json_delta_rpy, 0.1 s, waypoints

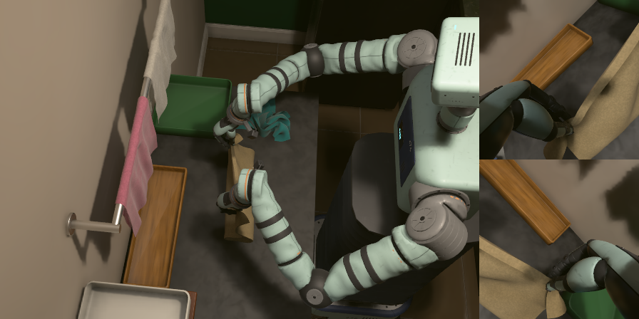R 515 -66 155, -26 4 -96, 96 5 -26, 0, tips 12 35 106, 19 45 106, 4 46 105. L 479 123 138, -30 -7 -95, -95 -4 31, 1, tips 12 -30 105, 18 -44 106, 3 -44 105. Base. Camera 439 671 1471, 3 -46 -89, -100 -9 2

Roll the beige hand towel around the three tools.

{"right": {"position": {"x": 4.9, "y": -0.2, "z": -1.7}, "rotation": {"roll": 0.0, "pitch": 0.1, "yaw": 0.0}, "thumb": {"thumb_x": 2.2, "thumb_y": 22.0, "thumb_z": -8.8}, "index": {"index_x": -2.3, "index_y": -13.3, "index_z": -5.8}, "middle": {"middle_x": -0.3, "middle_y": -5.4, "middle_z": -1.8}}, "left": {"position": {"x": 3.2, "y": 0.6, "z": -2.9}, "rotation": {"roll": 0.1, "pitch": -0.3, "yaw": 0.0}, "grip": 0.00, "thumb": {"thumb_x": 2.1, "thumb_y": -19.9, "thumb_z": -7.8}, "index": {"index_x": -1.2, "index_y": 11.4, "index_z": -4.6}, "middle": {"middle_x": 0.6, "middle_y": 3.9, "middle_z": -2.0}}, "base": {"forward": -0.2, "left": 0.0, "turn_left": 0.0}}
